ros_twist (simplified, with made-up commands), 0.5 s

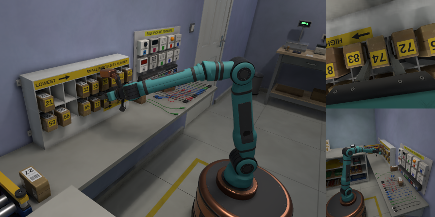R 917 111 171, 84 -33 -42, 36 93 0, 51. Base. Camera 386 1201 728, 15 -88 -46, -97 -21 9

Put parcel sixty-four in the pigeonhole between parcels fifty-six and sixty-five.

twist: {linear: {x: -0.136, y: 0.003, z: -0.005}, angular: {x: 0.02, y: 0.06, z: -0.11}}
gripper: {position: 0.051}
cmd_vel: {linear: {x: 0.000, y: 0.000}, angular: {z: 0.000}}
